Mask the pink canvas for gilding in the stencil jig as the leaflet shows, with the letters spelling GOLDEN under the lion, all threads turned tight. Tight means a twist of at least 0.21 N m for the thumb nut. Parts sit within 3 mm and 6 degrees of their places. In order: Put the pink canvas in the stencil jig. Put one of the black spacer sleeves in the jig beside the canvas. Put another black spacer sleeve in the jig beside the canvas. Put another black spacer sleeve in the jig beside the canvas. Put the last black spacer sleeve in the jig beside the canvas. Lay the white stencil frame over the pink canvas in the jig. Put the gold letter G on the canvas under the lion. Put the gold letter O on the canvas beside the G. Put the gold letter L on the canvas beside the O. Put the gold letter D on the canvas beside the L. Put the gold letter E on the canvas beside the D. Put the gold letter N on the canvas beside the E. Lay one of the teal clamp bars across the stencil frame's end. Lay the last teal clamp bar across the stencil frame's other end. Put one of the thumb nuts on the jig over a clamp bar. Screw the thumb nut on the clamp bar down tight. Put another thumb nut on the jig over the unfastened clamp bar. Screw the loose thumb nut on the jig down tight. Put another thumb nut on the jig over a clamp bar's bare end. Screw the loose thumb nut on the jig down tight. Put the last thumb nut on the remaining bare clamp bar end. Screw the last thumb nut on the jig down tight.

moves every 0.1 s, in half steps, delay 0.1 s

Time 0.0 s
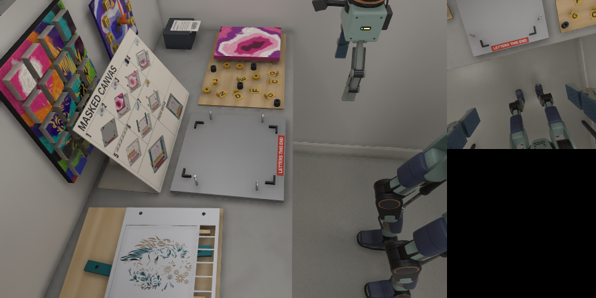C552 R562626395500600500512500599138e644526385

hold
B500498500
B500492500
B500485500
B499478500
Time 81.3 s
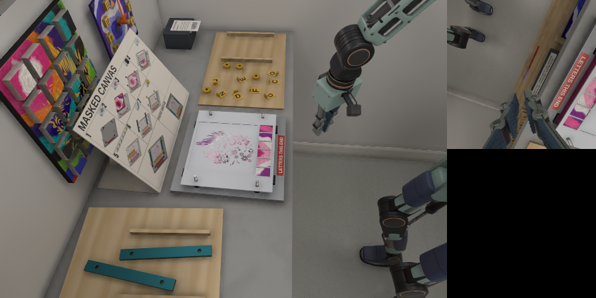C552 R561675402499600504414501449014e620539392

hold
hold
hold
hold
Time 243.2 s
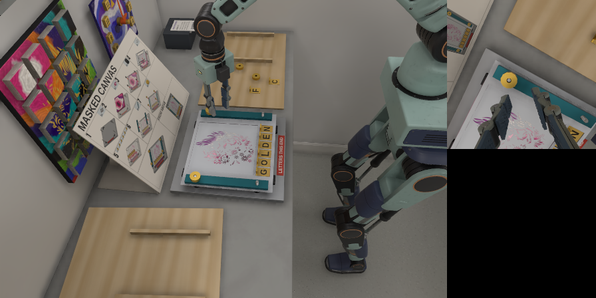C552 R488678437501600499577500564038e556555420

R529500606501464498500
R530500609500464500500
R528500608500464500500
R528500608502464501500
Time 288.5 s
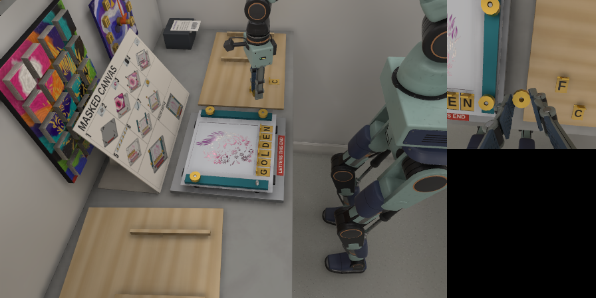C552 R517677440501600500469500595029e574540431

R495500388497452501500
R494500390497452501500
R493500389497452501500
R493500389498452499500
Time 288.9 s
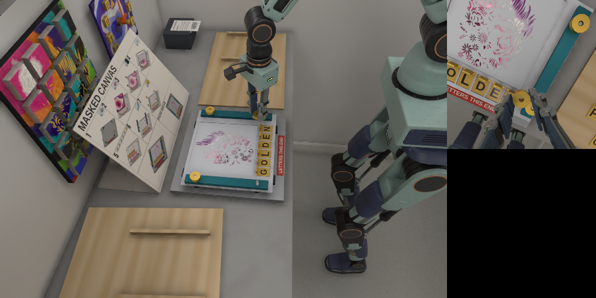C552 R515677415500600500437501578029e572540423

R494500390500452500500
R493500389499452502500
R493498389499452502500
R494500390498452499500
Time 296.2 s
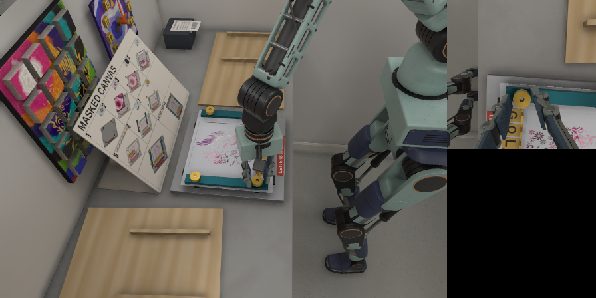C552 R512682366501600500407501462036e559552410

R500500500498390499500
R500502500498392499500
R500500500499392502500
R500500500499390502500
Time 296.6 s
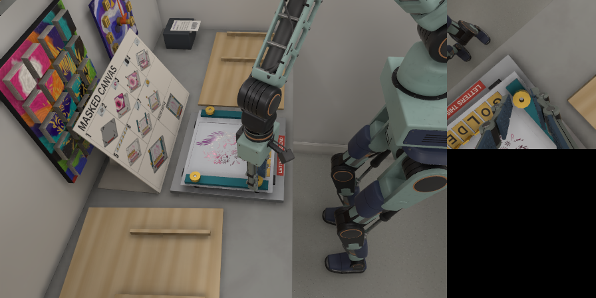C552 R512682366501600500465500406036e555555417

R500500500500390500500
R500502500500392500500
R500500500498396499500
R500500500498436499500
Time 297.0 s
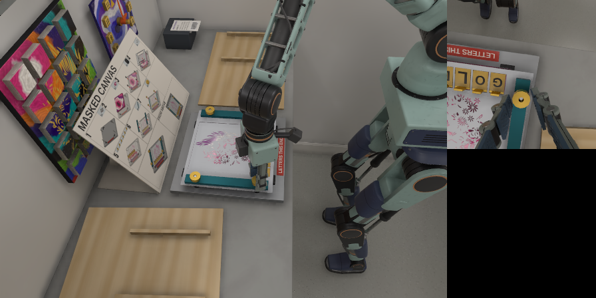C552 R512682366501600500544499410036e552560425

R500500500500478500500
hold
R500500500500500500484
R500502500
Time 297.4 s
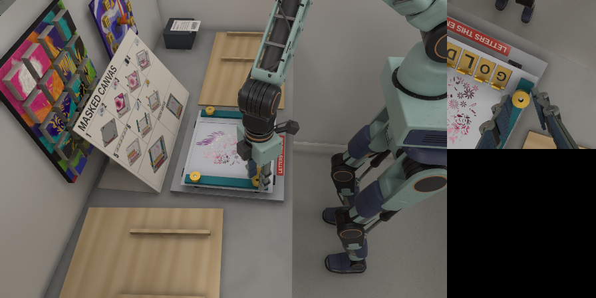C552 R512682366501600500552499415036e551561425

hold
hold
hold
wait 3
R501502498500548500500
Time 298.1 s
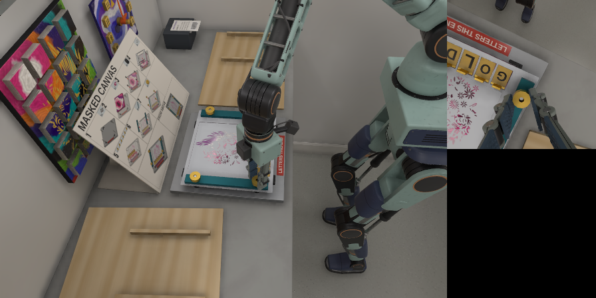C552 R512682366501600500552499415029e551561425

R501502498500594500500
R501500498500610500500
R501500498500610500500
R501500498500610500500
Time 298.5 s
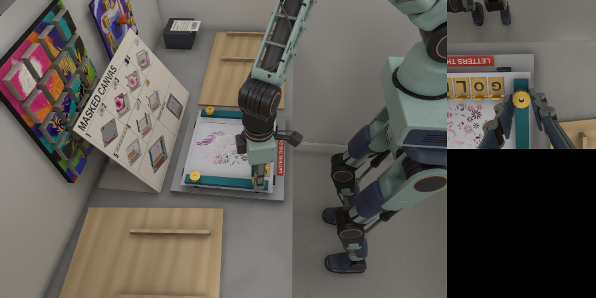C552 R512682366501600499490499400029e554556419

R501500498501612498500
R501500498501610498500
R501500498501612498500
R501500498501612498500
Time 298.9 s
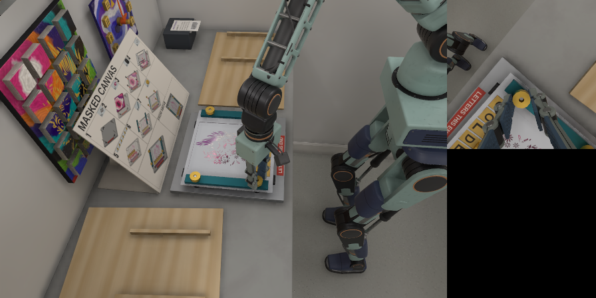C552 R512682366501600499420500440029e558552411

R501500498501612498500
R501500498503610499500
R501500498501610498500
R501500498501610498500
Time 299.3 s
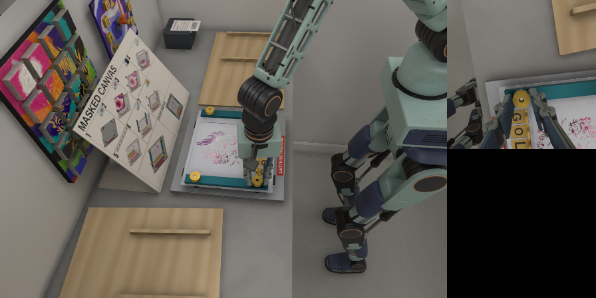C552 R512682366501600500402501520029e562550403

R503500499501612498500
R503500499501612498500
R503498499500610500500
R503498499501610498500
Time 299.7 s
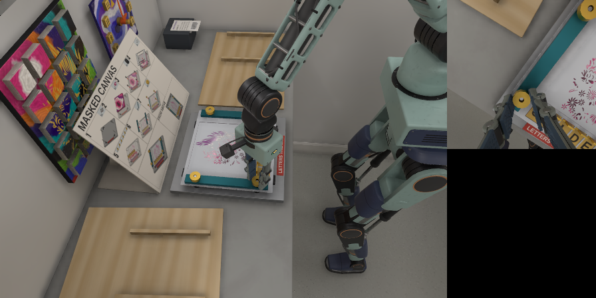C552 R512682366501600499449501586029e565548396

R503498499501612498500
R503498499501610498500
R504498498501610498500
R502498497501610498500
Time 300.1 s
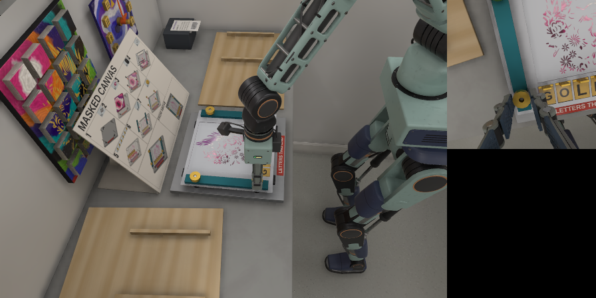C552 R512682366501600499529501596029e568548389

R502498497501610498500
R502498497501610498500
R502498497501612498500
R502498497501610498500
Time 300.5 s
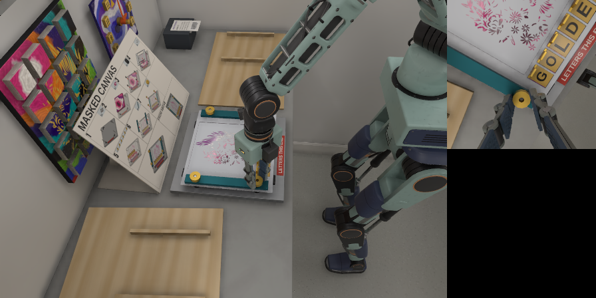C552 R512682366501600499590500543029e571549381

R501498498501602498510
R501498498500564500507
R502498501500522500500
R502500501
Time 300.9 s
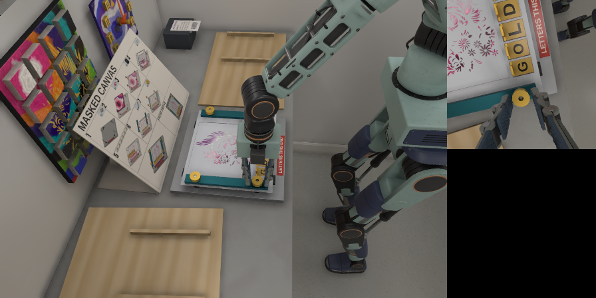C552 R512682365500600499599499485037e574550377

R500502500500492500500
R500502500502454501500
R499500502502414501500
R499498502500394500500
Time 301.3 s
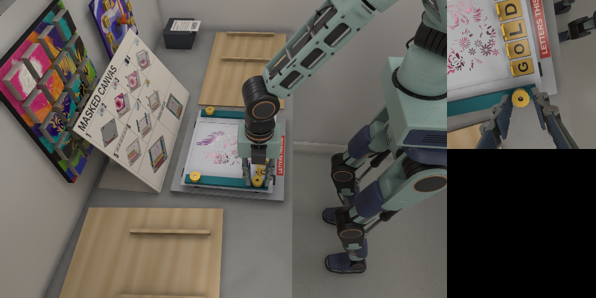C552 R512682365500600500600500507036e573549379

R500500500498390499500
R500500500500390500500
R500500500499390502500
R500500500497392501500
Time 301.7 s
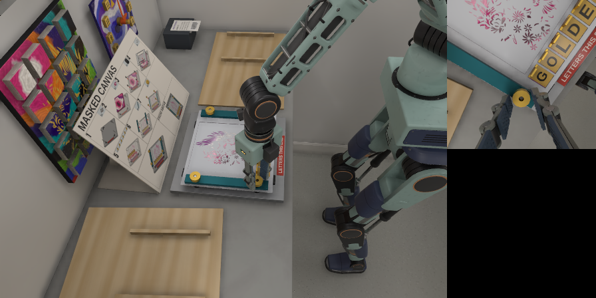C552 R512682365500600500562500578036e569548387

R500500500500392500500
R500500500500392500500
R500500500500390500500
R499500502500392500500
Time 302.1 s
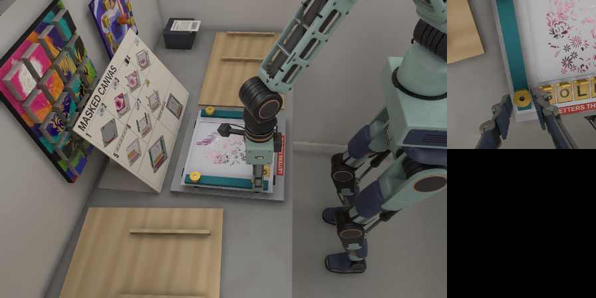C552 R512682365501600500485500599036e566548394

R500500500500392500500
R501500498498392499500
R500500500498390499500
R499502502499390502500
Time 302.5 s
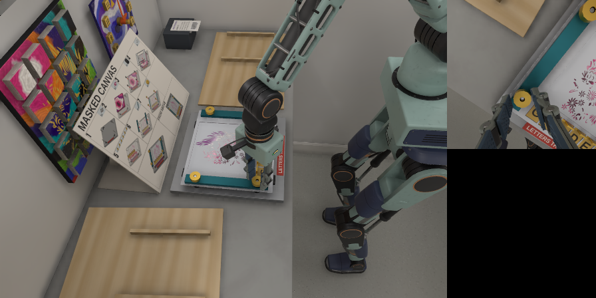C552 R512682365501600500418501557036e562549401

R500502500499392502500
R503500499500390500500
R500500500500390500500
R500500500500392500500
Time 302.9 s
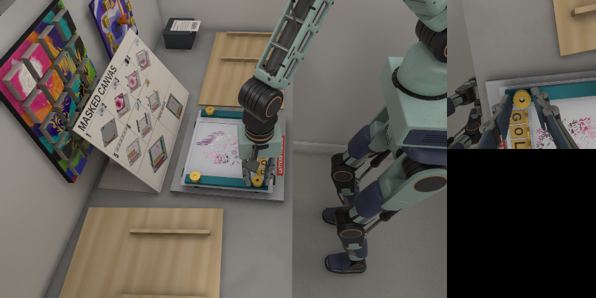C552 R512682365501600500402500478036e559551409

R500500500498392499500
R500500500498390499500
R500500500499390502500
R500500500499390502500
